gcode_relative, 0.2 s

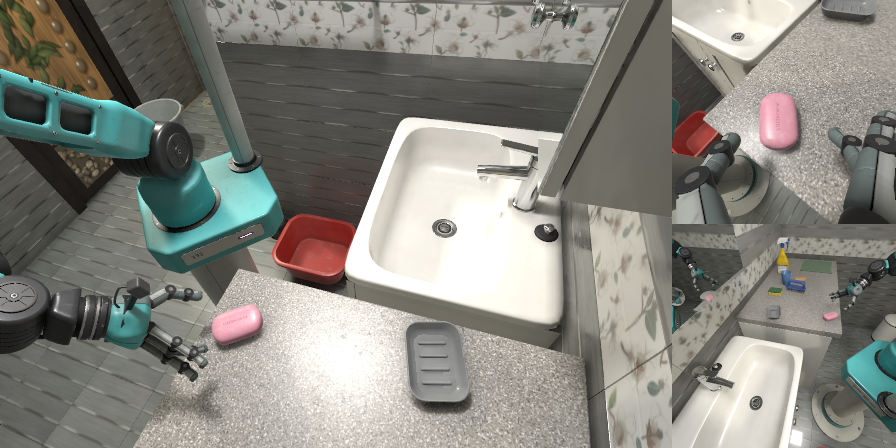R 391 -20 992, 10 75 -65, 99 -13 0, 80, tips 0 -48 122, 19 80 114, 0 47 124, -19 80 114. Camera 747 113 1518, -61 21 -76, 43 90 -10

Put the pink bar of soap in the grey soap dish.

G91 G1 X-0.6 Y6.4 Z-6.9 A0.0 B0.0 C0.0 S75.1
M100 (thumb) 0.0 4.4 0.1
M100 (index) 0.0 2.0 -1.4
M100 (middle) 0.0 -3.4 0.1
M100 (ring) 0.0 2.0 -1.4
